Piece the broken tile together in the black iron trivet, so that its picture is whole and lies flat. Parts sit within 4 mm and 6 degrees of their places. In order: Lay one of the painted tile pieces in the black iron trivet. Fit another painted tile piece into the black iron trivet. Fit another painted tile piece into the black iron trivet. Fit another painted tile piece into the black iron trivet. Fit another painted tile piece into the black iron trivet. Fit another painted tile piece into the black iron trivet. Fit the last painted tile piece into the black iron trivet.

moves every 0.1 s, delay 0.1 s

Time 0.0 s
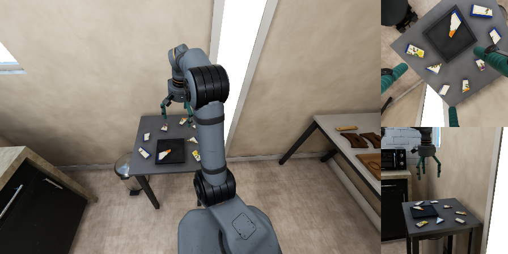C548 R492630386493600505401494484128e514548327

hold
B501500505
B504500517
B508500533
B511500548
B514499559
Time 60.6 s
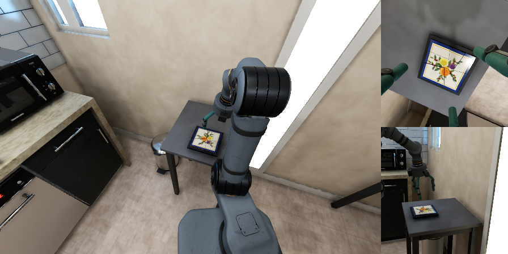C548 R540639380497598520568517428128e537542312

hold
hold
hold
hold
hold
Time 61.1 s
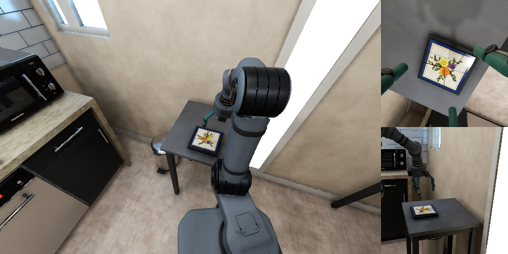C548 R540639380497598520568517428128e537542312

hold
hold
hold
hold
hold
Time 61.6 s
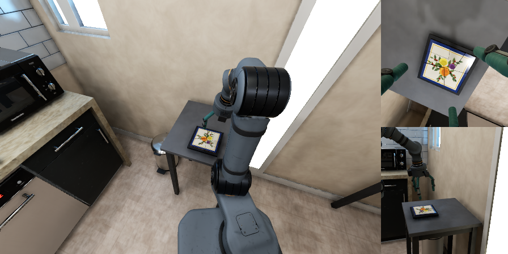C548 R540639380497598520568517428128e537542312

done
